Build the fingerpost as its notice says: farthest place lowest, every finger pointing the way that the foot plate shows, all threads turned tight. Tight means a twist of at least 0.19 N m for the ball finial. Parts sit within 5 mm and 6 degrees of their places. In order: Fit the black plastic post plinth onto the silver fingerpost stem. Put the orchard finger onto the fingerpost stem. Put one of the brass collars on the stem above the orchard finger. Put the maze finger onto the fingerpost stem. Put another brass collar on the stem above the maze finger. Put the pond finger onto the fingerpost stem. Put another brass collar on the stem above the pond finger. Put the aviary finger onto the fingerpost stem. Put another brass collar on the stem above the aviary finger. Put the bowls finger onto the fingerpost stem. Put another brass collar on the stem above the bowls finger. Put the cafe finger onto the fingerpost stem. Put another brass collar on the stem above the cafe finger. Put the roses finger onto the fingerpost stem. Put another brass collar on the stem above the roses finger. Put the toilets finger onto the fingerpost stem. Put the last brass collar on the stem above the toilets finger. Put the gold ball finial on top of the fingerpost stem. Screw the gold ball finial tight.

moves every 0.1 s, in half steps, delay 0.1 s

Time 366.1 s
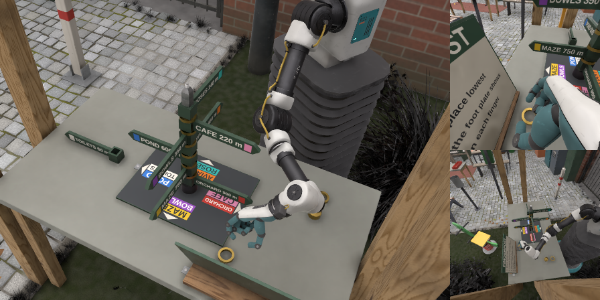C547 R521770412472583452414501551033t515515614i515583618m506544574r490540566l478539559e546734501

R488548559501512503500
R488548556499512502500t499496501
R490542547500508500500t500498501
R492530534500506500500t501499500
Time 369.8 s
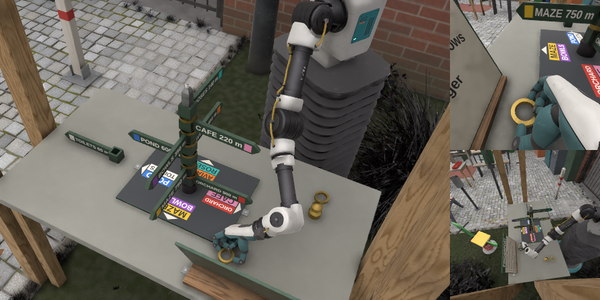C547 R512799416467583455419500559028t516518607i516578608m506543574r490540566l479539560e556735498

Rt500508498i501490497m500500497r500500497l501500497
Rt501509498i502490497m500500497r500500497
Rt501510498i502490498m500500497r500500497l501501497
Rm500500497r500500497
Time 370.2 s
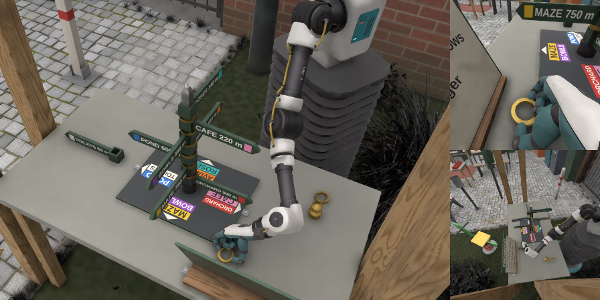C547 R512799416467583455419500559027t516518607i516577607m506543571r490540563l479539557e556735498

R500492500i501490498m500500497r500500497l500500498
R500468500m500500497r500500497l500500498
R503438499
R509410496500496500500m500500497r500501498l500501498
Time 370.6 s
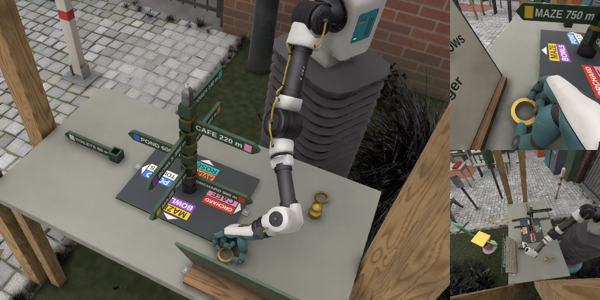C547 R512796416467583455419500559027t516518607i516577607m506544568r490540559l479540554e553735500

R518398487500494500500
R528392476498490499500m500500497r499501498l500501498
R535390466498486499500
R539394462499484497500
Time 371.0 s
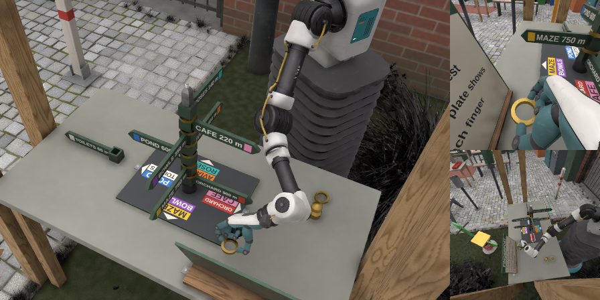C547 R516776412470583453416501554027t516518607i516577607m506544565r490541557l478541552e547733500

R538392459499484497500m500501499r500502499l500501499
R538394459499484497500
R536394460498482499500
R533392461498482499500
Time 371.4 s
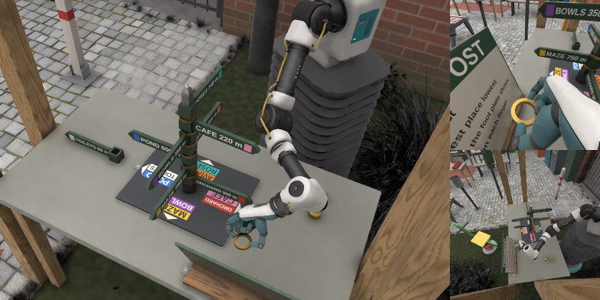C547 R524755403477583450410503544027t516518607i516577607m506544563r490543556l478542551e548728494

R530390462500482500500
R529388463501482498500
R526388466500484500500
R522386469498484499500
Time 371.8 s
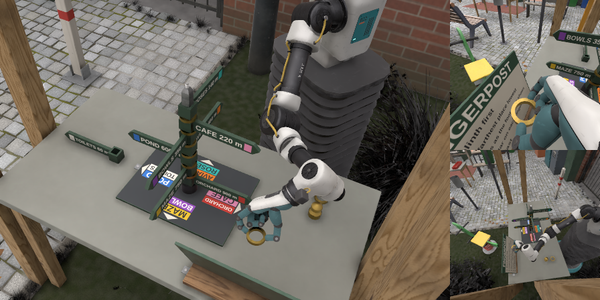C547 R530734395485584447406503533027t516518607i516577607m506545563r490543556l478542551e553721485

R519386471498482499500
R515382474500482500500
R513382478500482500500
R513382479500482500500
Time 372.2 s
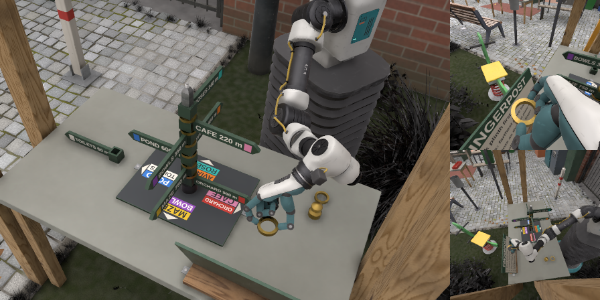C547 R534711388491584446402503521027t516518607i516577607m506545563r490543556l478542551e558711477

R512382481499482502500
R512382481499482502500
R511380483499482502500
R510380485499484502500
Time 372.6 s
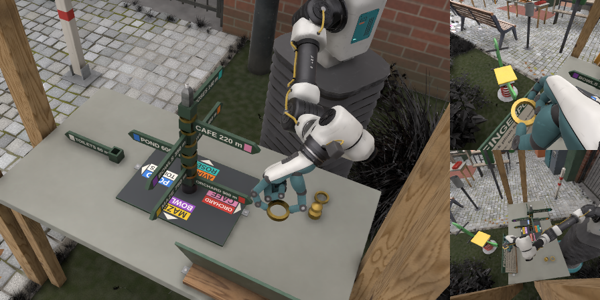C547 R537688383498584445400503508027t516518607i516577607m506545563r490543556l478542551e565696469

R509378487497484501500
R511380487497482501500
R510382489498482504500
R512388490498484504500
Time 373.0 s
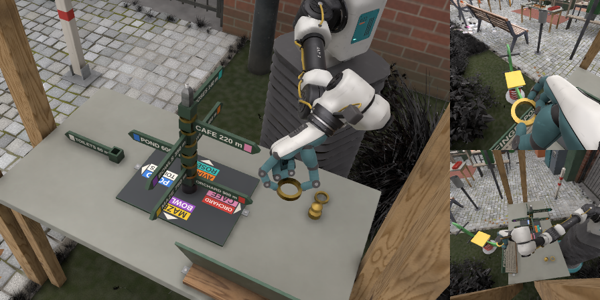C547 R539664380504583445400502496027t516518607i516577607m506545563r490543556l478542551e572676465

R511398492498486504500
R508416493497488501500
R505440498497492501500
R504466502
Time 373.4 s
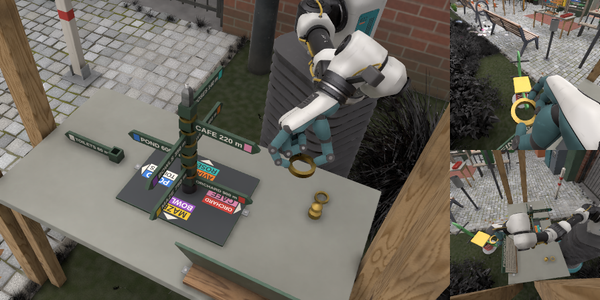C547 R540645377508583445401501487027t516518607i516577607m506545563r490543556l478542551e575659466

R503486504499498502500
R501496503
hold
hold
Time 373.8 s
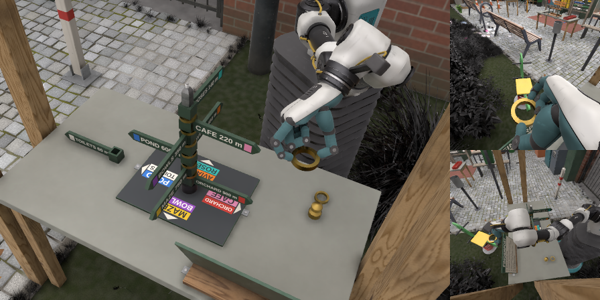C547 R541643377508583445401500485027t516518607i516577607m506545563r490543556l478542551e576657466

B498500499
B493498497
B485496494
B477494490
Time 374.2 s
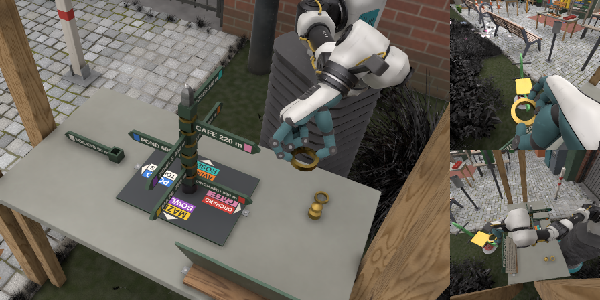C547 R539643378507583445401499486027t516518607i516577607m506545563r490543556l478542551e572658468

B469493487
B461491484
B454490481
B449489478
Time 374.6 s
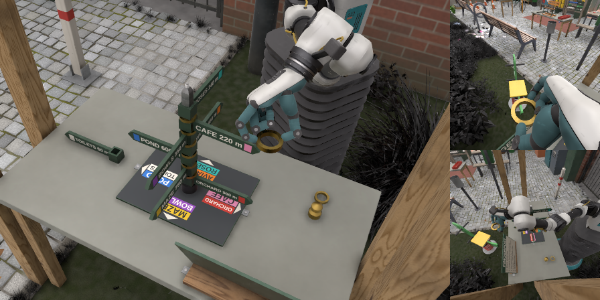C547 R519643392505583445400500490027t516518607i516577607m506545563r490543556l478542551e556658482

B445488476
B441487475
B438486474
B437486473
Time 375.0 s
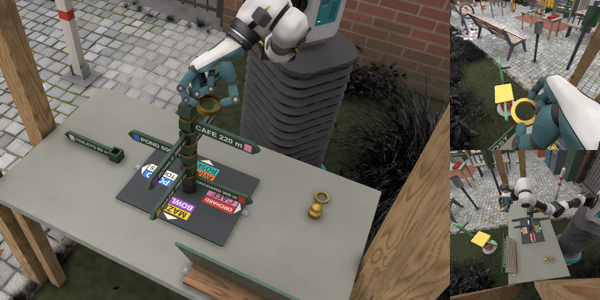C547 R489643417501583444400500497027t516518607i516577607m506545563r490543556l478542551e531658505

B436486473
B436486473
B436486473
B438487474
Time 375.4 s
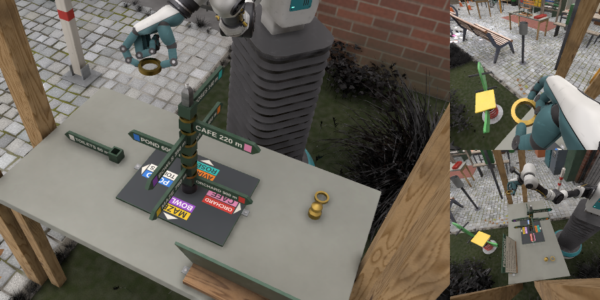C547 R458643448497583445400500505027t516518607i516577607m506545563r490543556l478542551e507657531

B441487475
B447488477
B452489479
B457491482
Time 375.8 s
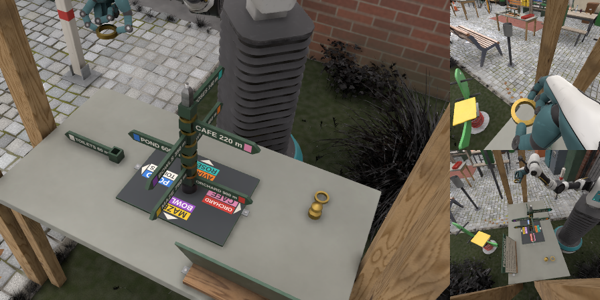C547 R431643478493583445401500513027t516518607i516577607m506545563r490543556l478542551e487657556

B464492485
B472494488
B479495490
B487497494
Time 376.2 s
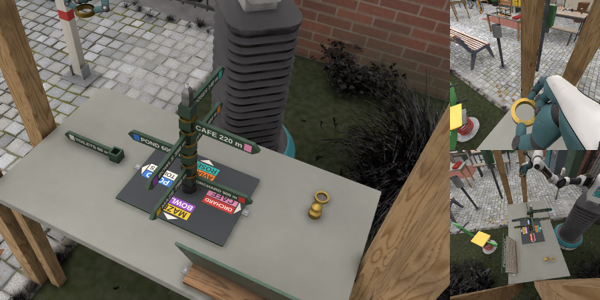C547 R417643497491583445401500517027t516518607i516577607m506545563r490543556l478542551e477657570

hold
Rt500510497m500501499
hold
hold
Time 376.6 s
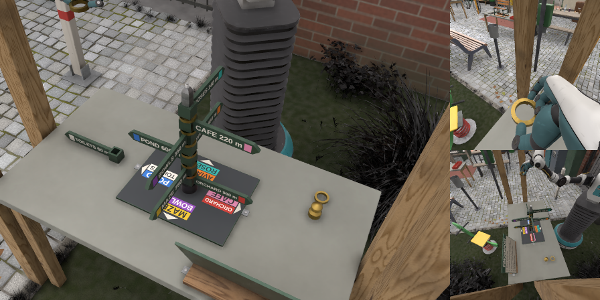C547 R415643499490583445402500518027t516519607i516577607m506545563r490543556l478542551e476657572

hold
hold
hold
hold
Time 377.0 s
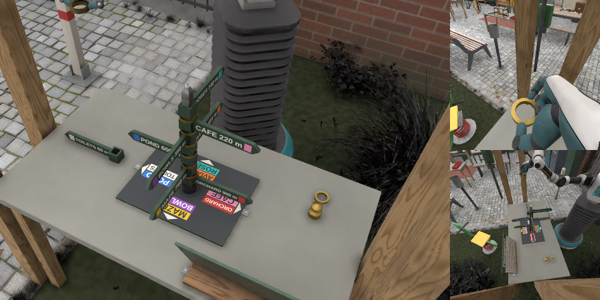C547 R415643499490583445402500518027t516519607i516577608m506546562r490543556l478542551e476657572

hold
hold
hold
R520504501500492500500
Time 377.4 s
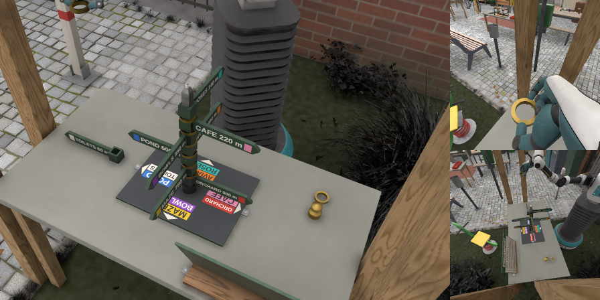C547 R415643499490583445402500518027t516519607i516577608m506546562r490543556l478542551e476657572

R541514494500484500500
R565526486500474500500
R580532479500468500500
R589540478500462500500
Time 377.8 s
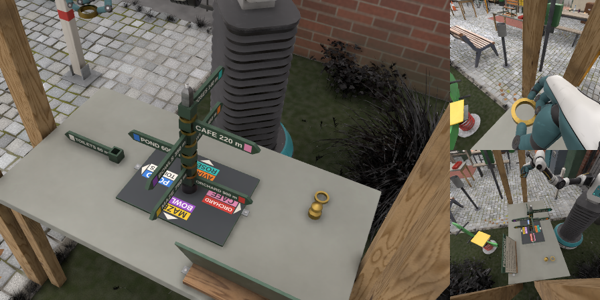C547 R424647497497583444400500505027t516519607i516577608m506546562r490543556l478542551e478668570

R595540476500460500500
R597542477500460500500
R595540476500460500500
R597542475498460499500
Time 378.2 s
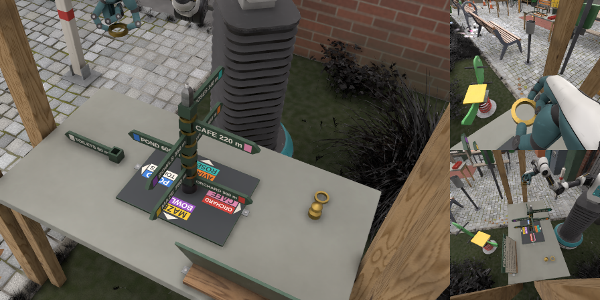C547 R443657491512583446403499478027t516519607i516577608m506546562r490543556l478542551e482681570

R596540474498460499500
R598542473501460498500
R596542474501460498500
R593542475500462500500
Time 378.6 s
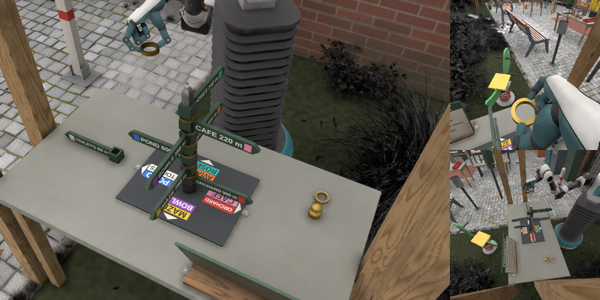C547 R464666485527583451413500451027t516519607i516577608m506546562r490543556l478542551e487689570

R585542478500464500500
R567542482500472500500
R543538490498482499500
R521524497498490499500
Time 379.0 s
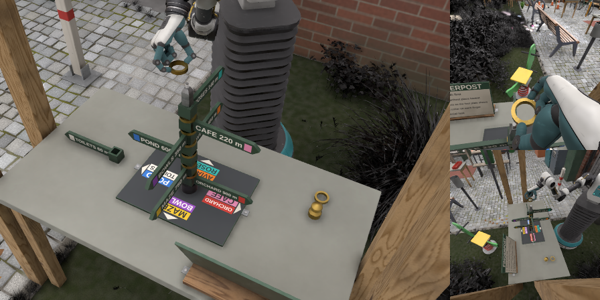C547 R479676480537583459426500433027t516519607i516577608m506546562r490543556l478542551e491695572

R508506502
hold
hold
hold
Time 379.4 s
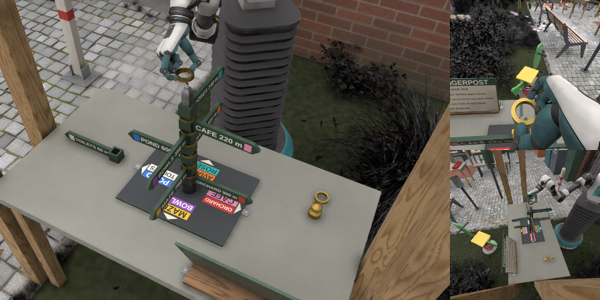C547 R481678480539583459428500431027t516519607i516577608m506546562r490543556l478542551e491696572

hold
R505512503
R509530500
R509544500
R504544502
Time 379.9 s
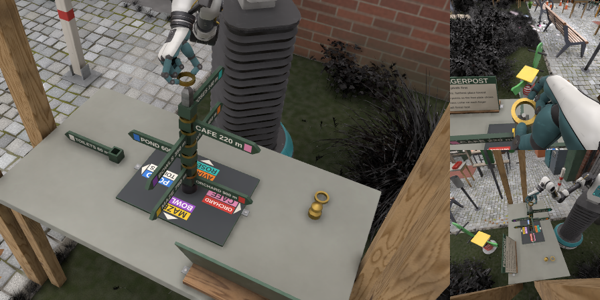C547 R482684479539583459428500431027t516519607i516577608m506546562r490543556l478542551e491700573

R503544504
R500544504
R503544504
R501544503
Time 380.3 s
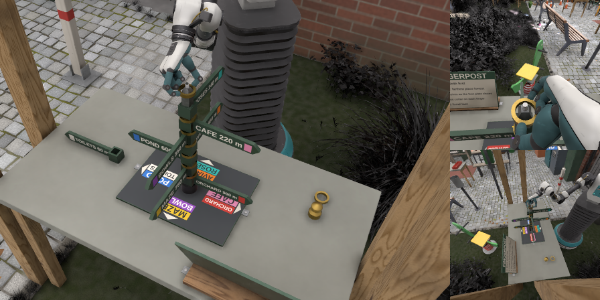C547 R482693479539583459428500431027t516519607i516577608m506546562r490543556l478542551e489707577

R503544504501500498500
R501538503
R501520503
hold
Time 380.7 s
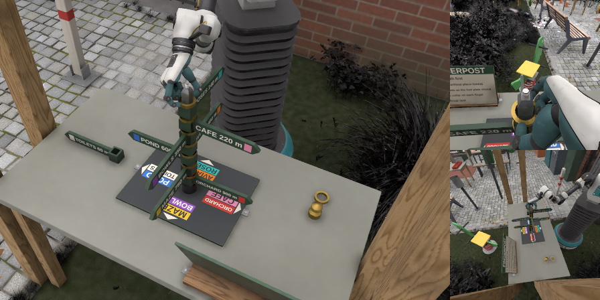C547 R482701479539583460428501431027t516519607i516577608m506546562r490543556l478542551e488712580

R503500504
hold
hold
R503500504500500500500t500505499i500495499
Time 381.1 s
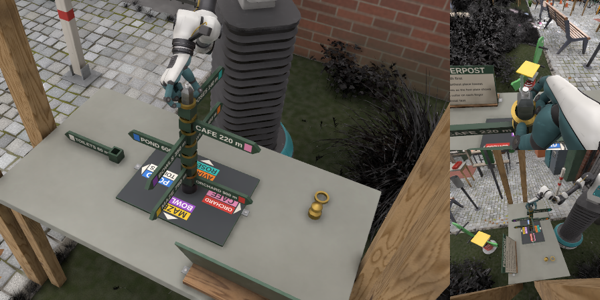C547 R482701479539583459428500431027t516519607i516577608m506546562r490543556l478542551e488712580

Rt500499500i500499500
Rt500498501i500502501
Rt499496503i499504505
Rt498493507i499507508m500499503r500499502l500499501
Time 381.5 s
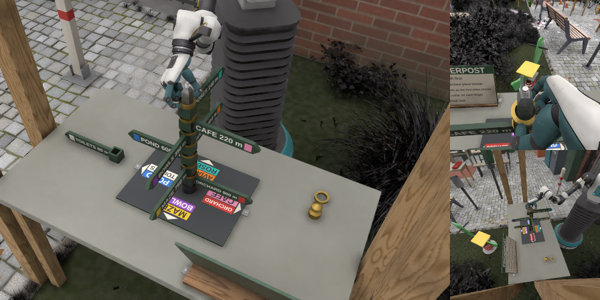C547 R482702480539583459428500431031t516516608i516579609m506546562r490543556l478542551e488712580

Rt498493507i499505507m500498507r500497503l501497503
Rt498494505i500502503m500498507r500498506l500499504
Rt497497502i500499500m500499507r500499504l501498504
R501494503m500500506l501499506
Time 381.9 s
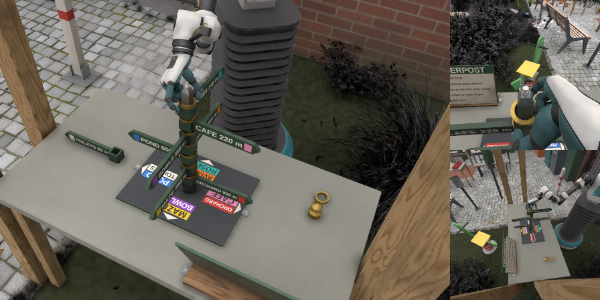C547 R482702480539583459428500431039t514509615i515584616m506543569r490540561l478540555e488712580

R502492501m500501506r500500502
R497484505t500500499r500500502
R491468513t501500499m500501503r500500502
R472458524501498503500t502501499m500500501r500500502
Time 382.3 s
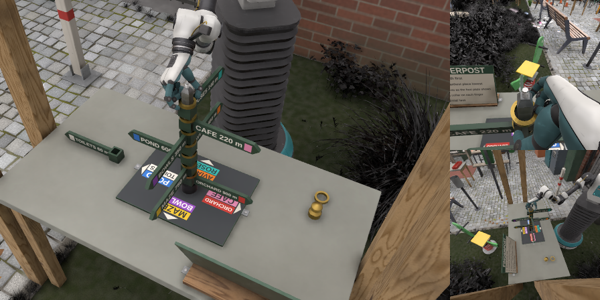C547 R481699480539583460428501431040t514509615i515583615m506544575r490540563l479539559e488711579

R454460535503492504500m500500499r500500502
R436490539507488508500t501501500r500500502
R428530538510484512500
R428560533509484513500
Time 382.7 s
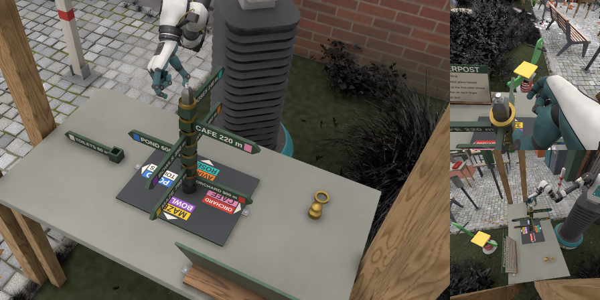C547 R469698487537586466433500426039t515510614i515583615m506544575r490540566l479539559e475711582

R427570535508486515500
R425568539510488516500
R426564541510490516500
R423564542507490517500
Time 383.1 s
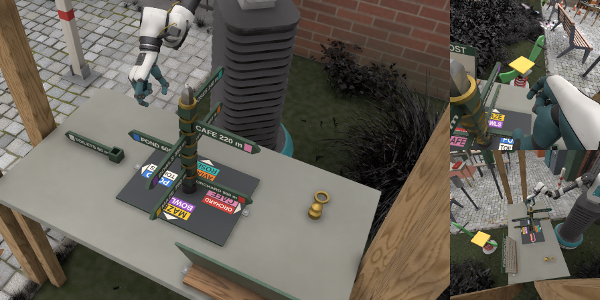C547 R456711494532591474439499421038t515510614i515583615m506544575r490540566l479539559e463714591

R423564542507490517500
R424564540507490517500
R424564540505490516500
R427566539504492518500
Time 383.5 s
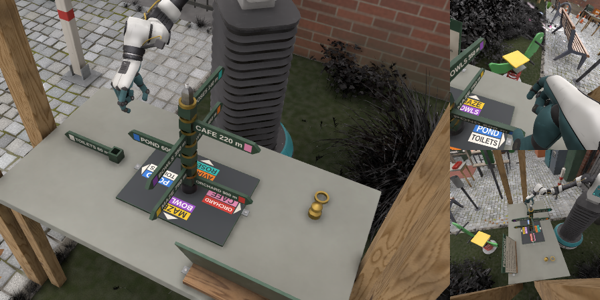C547 R439725502522596481445496416038t515510614i515583615m506544575r490540566l479539559e447715604

R427566539504492518500
R428568540504494515500
R429570543504494515500
R432572542502496514500
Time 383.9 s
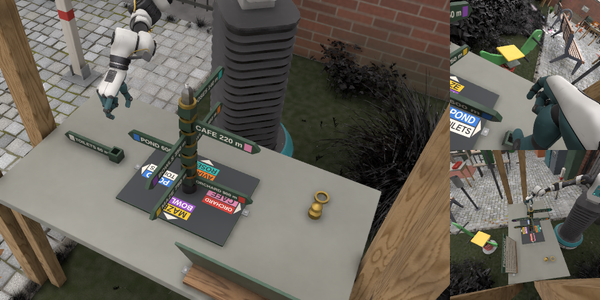C547 R422742511511598485451492413038t515510614i515583615m506544575r490540566l479539559e433709620

R432572542501496516500
R432574542501498516500
R434574543502498514500
R439572541501498512500
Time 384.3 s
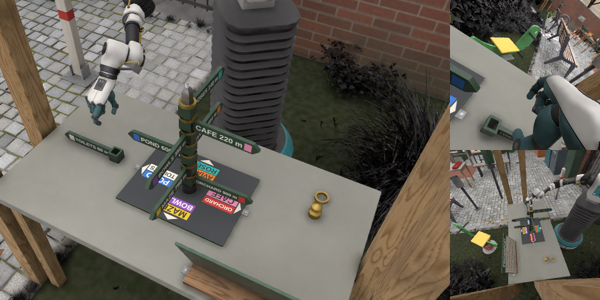C547 R407758519501599486454488412038t515510614i515583615m506544575r490540566l479539559e429706628

R445566539499498511500
R454556533499498511500
R467540526500500509500
R481524515
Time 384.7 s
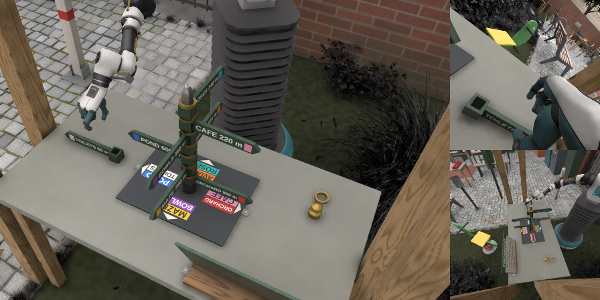C547 R397770526494599486456485411038t515510614i515583615m506544575r490540566l479539559e429710632

R494508508
R501498503499500502500
hold
hold
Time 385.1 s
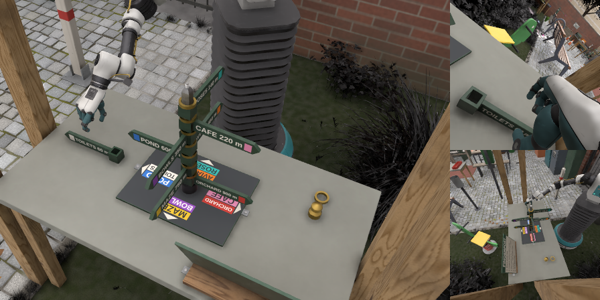C547 R396771527493599486456484412038t515510614i515583615m506544575r490540566l479539559e430711632

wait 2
Ri500501501
Rt501495505i501506506m499500511
Rt502488508i504514509m499514534
Rt500482508i506518507m499537547
Rt499483504i507512504m501557537
Rt499490501m501543517
